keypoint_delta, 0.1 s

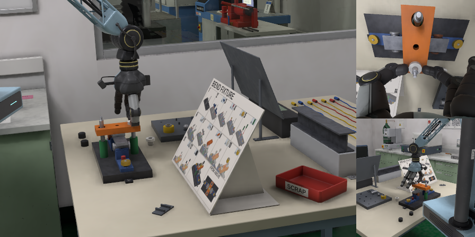R -170 513 1769, 0 100 -1, -24 1 97, 30, tips 0 -28 157, 30 125 157, 0 25 159, -30 125 157. Base. Camera 642, -1 27 96, 100 4 0

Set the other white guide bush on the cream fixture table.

R500501500499500504501500495t500499500i500499501m500497500r500500500 B500500500
